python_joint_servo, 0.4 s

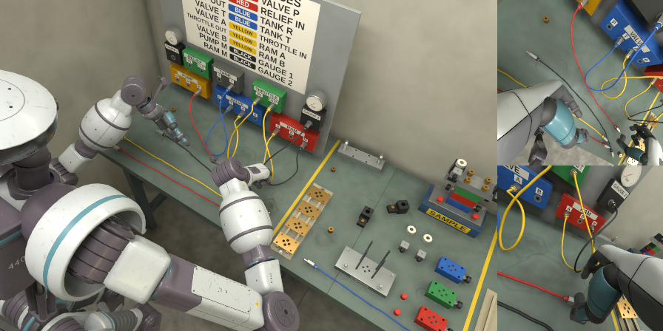R joints 43 49 -43 123 14 -89 72, 614 -249 853, 3 -3 -100, 93 -37 4, 20, tips 24 29 133, 25 86 135, 8 54 93. L joints 38 19 -14 121 55 -106 109, 575 42 966, -15 -90 -40, -39 -32 86, 16, tips 21 -33 154, 23 -83 154, 9 -54 93. Torso joints 501. Base. Camera -68 -651 2067, 50 32 -80, 56 -83 2
right.servo_j([0.759, 0.850, -0.755, 2.152, 0.240, -1.559, 1.249])
right.gripper.move(0.020)
right.move_thumb(0.024, 0.029, 0.133)
right.move_index(0.025, 0.086, 0.135)
right.move_middle(0.008, 0.054, 0.093)
left.servo_j([0.660, 0.340, -0.237, 2.106, 0.967, -1.855, 1.895])
left.gripper.move(0.016)
left.move_thumb(0.021, -0.033, 0.154)
left.move_index(0.023, -0.083, 0.154)
left.move_middle(0.009, -0.054, 0.093)
torso.move(0.501)
base.move(0.000, 0.000, 0.000)

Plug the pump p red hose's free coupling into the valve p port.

right.servo_j([0.777, 0.885, -0.728, 2.138, 0.416, -1.523, 1.141])
right.move_thumb(0.024, 0.030, 0.133)
right.move_index(0.025, 0.083, 0.135)
right.move_middle(0.009, 0.054, 0.093)
left.move_thumb(0.022, -0.033, 0.154)
